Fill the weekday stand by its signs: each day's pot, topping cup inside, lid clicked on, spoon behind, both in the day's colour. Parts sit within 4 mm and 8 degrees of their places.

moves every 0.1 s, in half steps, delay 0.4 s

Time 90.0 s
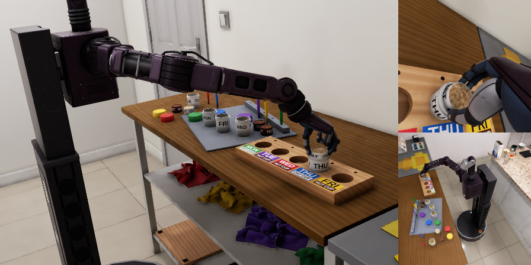C520 R573616516500600500600500495041t512512605i520566606m505566605r491536547l482535543e486552506

R462476581500498500500t500499500i500501500r500499503
R453486600r500501503l501499503
R448492612r500500502
R447496614500498500500l500500501
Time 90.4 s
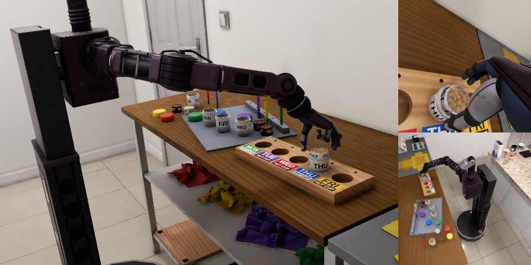C520 R572611519500600500600500495072t512497605i520582606m505581605r491535550l481534546e484551504

R447498616l500500501
R447500614500496500500r500499501
R447500614e530500531
R447500614502496502500e533500537
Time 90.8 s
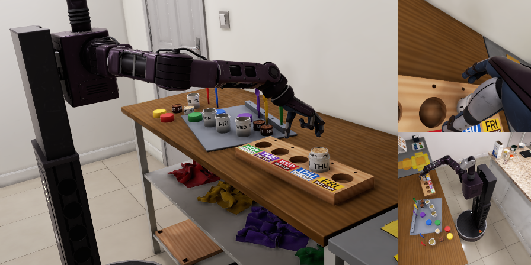C520 R562609541500600500600500496073t512497605i520582606m505582605r491535554l482533549e484550504

R449500614502496502500e538502546
R447500614e541500552
R447500614500496500500e544502563
R447500614e546496573
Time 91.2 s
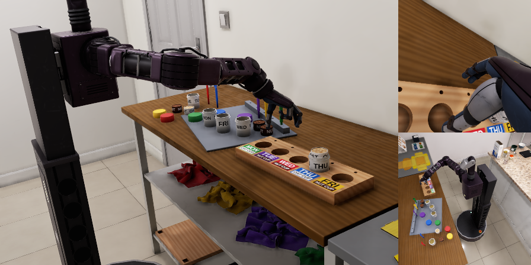C520 R551609563500600500600500498073t512497605i520582606m505582605r491534555l482533550e489551509

R447502614e547484583
R450504612500498500500e545472593
R453506600
R459510587500498500500
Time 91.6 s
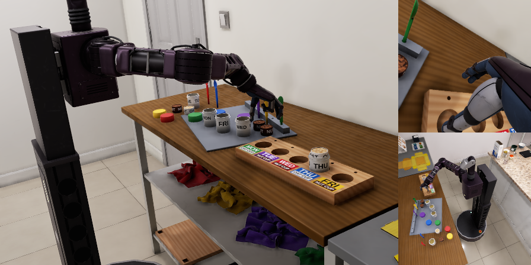C520 R543609583500600500600500500073t512497605i520582606m505582605r491534555l482533550e498551522

R469516560
R481520536
R492514515
hold
